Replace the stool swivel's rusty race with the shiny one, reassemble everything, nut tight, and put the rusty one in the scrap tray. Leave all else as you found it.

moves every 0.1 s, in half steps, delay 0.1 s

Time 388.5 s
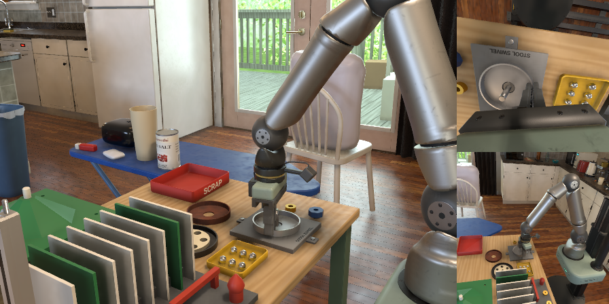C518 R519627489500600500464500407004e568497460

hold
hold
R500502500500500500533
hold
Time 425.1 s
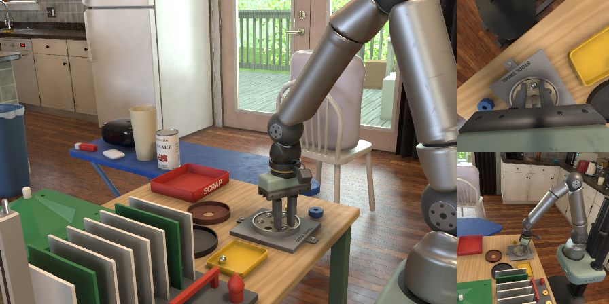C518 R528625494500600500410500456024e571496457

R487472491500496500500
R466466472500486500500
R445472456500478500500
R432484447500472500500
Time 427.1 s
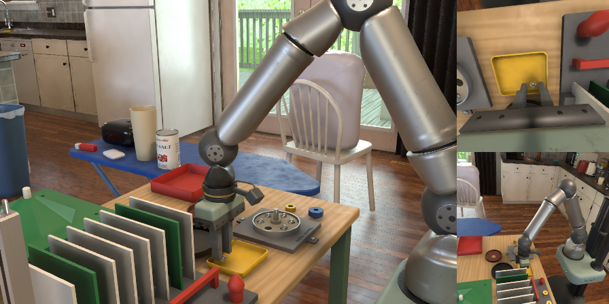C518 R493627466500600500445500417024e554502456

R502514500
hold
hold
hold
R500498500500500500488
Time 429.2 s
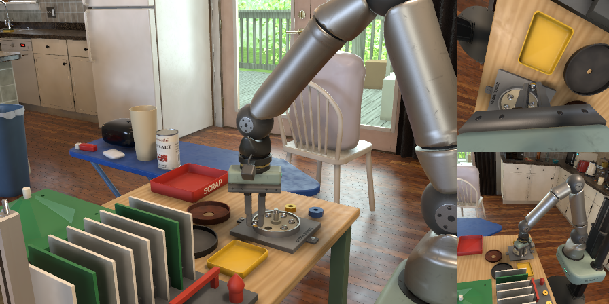C518 R512619486500600500402500518015e566496452

R539512543500566500500
R530518532500548500500
R513518515
R502518502500504500500
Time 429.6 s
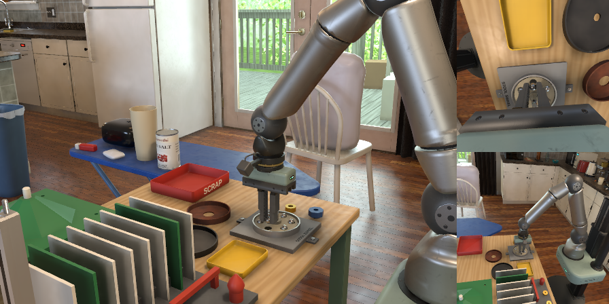C518 R519622494500600500418500557015e566496454

R500518500
R500514500
hold
hold
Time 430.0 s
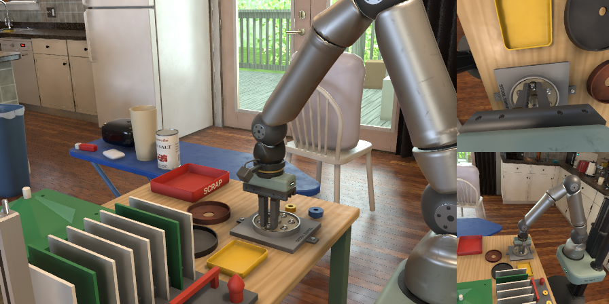C518 R519625494500600500418500557015e564498456

hold
R500500500500500500509
hold
hold
hold
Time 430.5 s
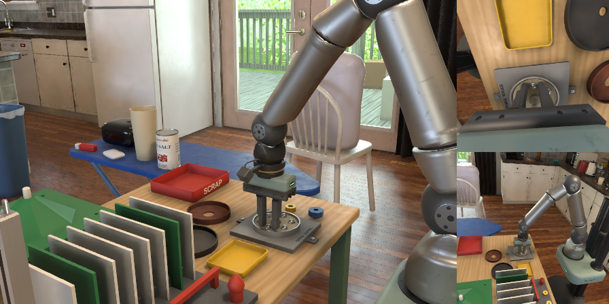C518 R519625494500600500418500557024e564498456

R500494500
R500482500
R478476498500484500500
R439480494500456500500
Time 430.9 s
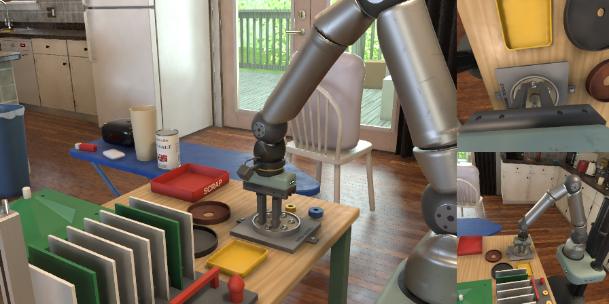C518 R519623494500600500418500557024e565497455

R411490491500434500500
R401498489500422500500
R403510489500424500500
R415526492500434500500
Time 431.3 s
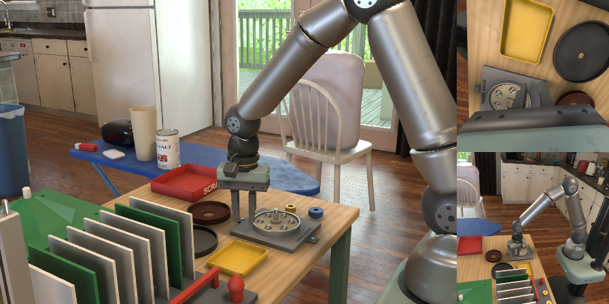C518 R502620492500600500401500515024e558500457

R443526494500454500500
R476514498500480502500
R494502498500496502500
hold
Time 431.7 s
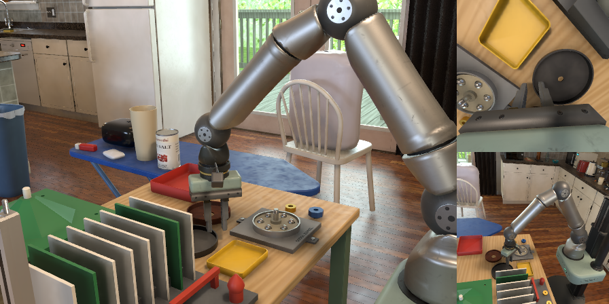C518 R489625491500600500402500480024e550506462

hold
R502510500
R502522500e495508512
R502526498
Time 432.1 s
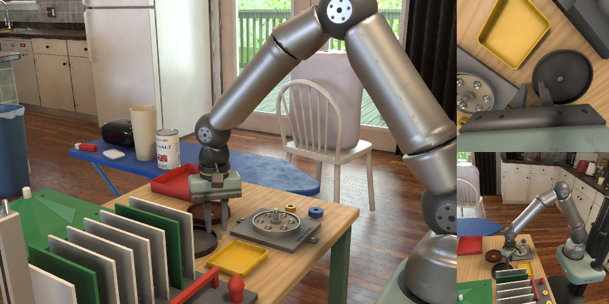C518 R489626491500600500402500480024e550506462

R502524500
R500514500
hold
hold
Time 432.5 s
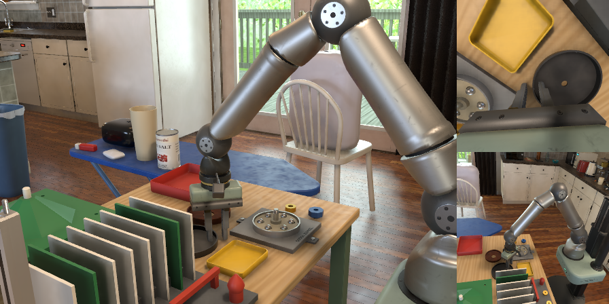C518 R490631491500600500402500480024e548508464

hold
R500500500500500500476
hold
hold
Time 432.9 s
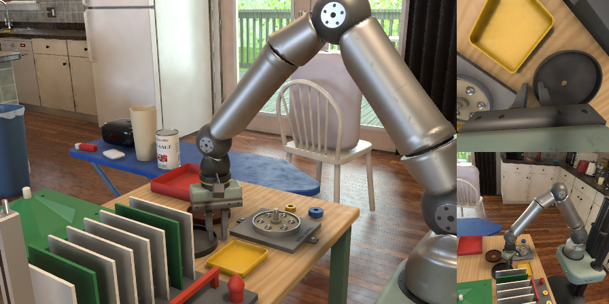C518 R490630491500600500402500480003e548508464

hold
R500498500
R500480500
R502456500
R508434503
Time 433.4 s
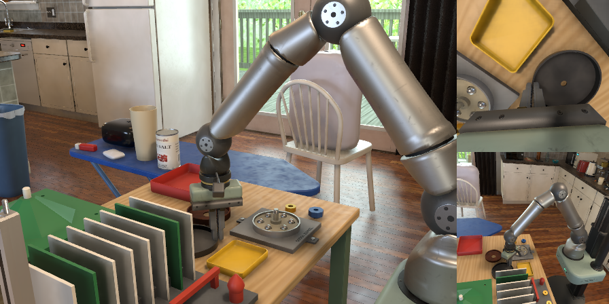C518 R490629491501600500402501480004e549507464

R523422508
R549432512
R572452519
R586474524
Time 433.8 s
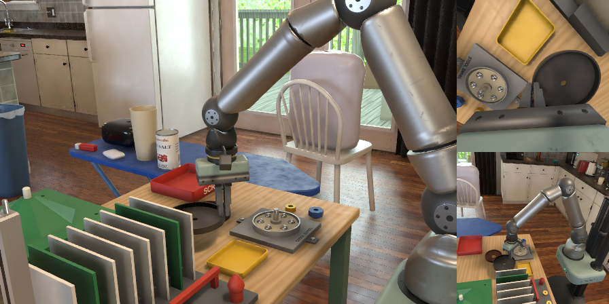C518 R496615493500600500402500480004e559501459

R590488523
R592496525
R592498525
R592498525
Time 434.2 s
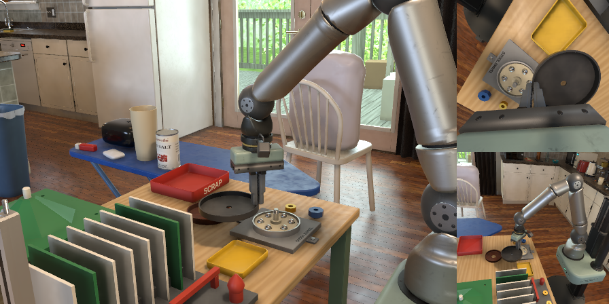C518 R515611498500600500402500480004e571495455

R590498523
R582498522
R570498519
R541508511
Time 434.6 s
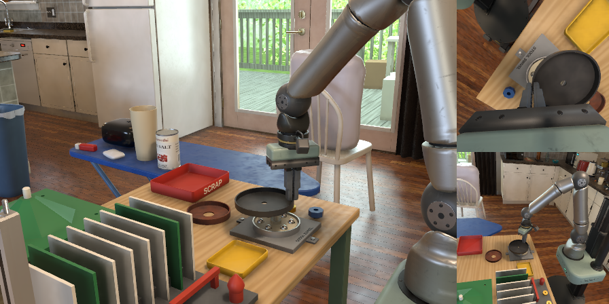C518 R537611504500600500402500480004e581493451

R512518503
R500514500
hold
hold
